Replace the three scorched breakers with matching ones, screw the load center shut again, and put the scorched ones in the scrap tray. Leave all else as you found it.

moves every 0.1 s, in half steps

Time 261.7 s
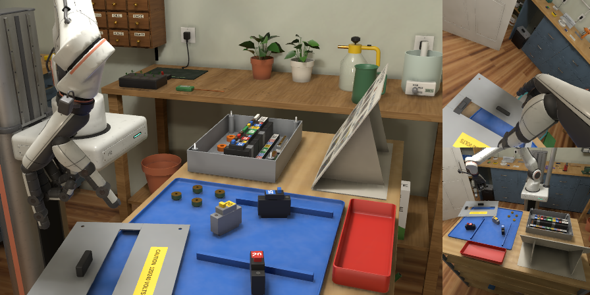C521 R431613463533594497406533509087t521494678i525641679m509564625r486557594l469555584e410508560

Rm500497486
Rt500497499m500499491
hold
R506498510t499506502i499494501
R519498523500502503500t500512502i500489501
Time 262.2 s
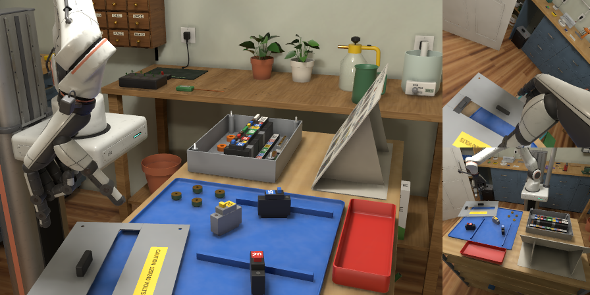C521 R432613464533594497406533509092t521487676i521639679m509562606r486557594l469555584e410508560

R538498542t500516501i500490500
R556496560500502506500i500494499
R567496574500504506500t500508499i500494499
R574498579502504506500t500509500i500491500
R574498579502504506500t500511501i500490501m500500498r500500498l501500499
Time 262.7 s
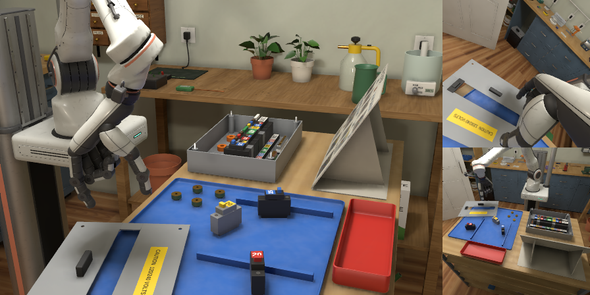C521 R448613481528596496405528512066t522506677i522626678m509562606r486557594l469555584e415505568

R574498579502504506500t500502500i499500500m501500500r500501500l501500500
R573498577501504504500t500499500i500501500m500500501r500500501
R573500577503504503500t500515499i501484499m500500498r500500498l500500499
R574498579504504505500t500501500i500501500m499500500r499500500l500500501
R573498577504504505500t500504500i500498500
